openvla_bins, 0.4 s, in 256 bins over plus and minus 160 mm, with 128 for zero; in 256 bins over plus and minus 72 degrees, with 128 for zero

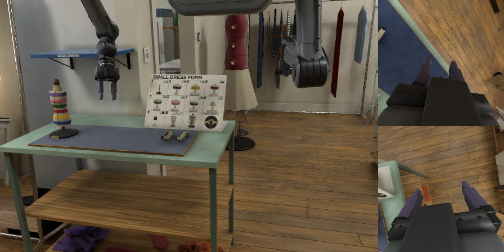R 452 -187 1484, 17 68 71, 96 5 -28, 94. L -342 -123 1388, 6 99 -13, -88 -1 -47, 43. Base. Camera 1327, -4 -95 -30

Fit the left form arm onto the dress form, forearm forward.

128 128 128 128 128 128 255 193 166 114 121 149 117 117 128 128 128
